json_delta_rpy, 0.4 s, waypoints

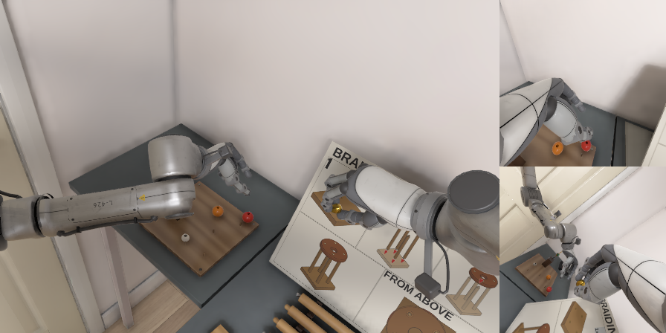R 601 -293 271, 41 34 -85, 22 87 45, 8, tips 17 39 134, 26 64 135, 7 63 135, -11 47 60. L 737 -92 126, 22 -60 -77, -94 -34 0, 21, tips 14 -25 134, 17 -77 135, 7 -47 80, -11 -43 71. Base. Camera 128 -263 737, 72 20 -67, 35 -93 10

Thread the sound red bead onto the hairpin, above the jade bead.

{"right": {"position": {"x": -0.3, "y": -0.3, "z": 0.0}, "grip": 0.00, "thumb": {"thumb_x": 0.0, "thumb_y": 7.0, "thumb_z": -1.9}, "index": {"index_x": -1.4, "index_y": -5.1, "index_z": -1.8}, "middle": {"middle_x": 0.0, "middle_y": -2.2, "middle_z": -0.8}, "ring": {"ring_x": 0.0, "ring_y": 0.0, "ring_z": -0.1}}, "left": {"position": {"x": -17.4, "y": 2.1, "z": -69.5}, "rotation": {"roll": -0.2, "pitch": 0.0, "yaw": -0.1}, "thumb": {"thumb_x": -0.2, "thumb_y": -0.1, "thumb_z": 0.0}, "index": {"index_x": 0.0, "index_y": -0.2, "index_z": 0.1}, "middle": {"middle_x": 0.0, "middle_y": 0.3, "middle_z": 0.5}, "ring": {"ring_x": 0.0, "ring_y": 0.0, "ring_z": 0.1}}}
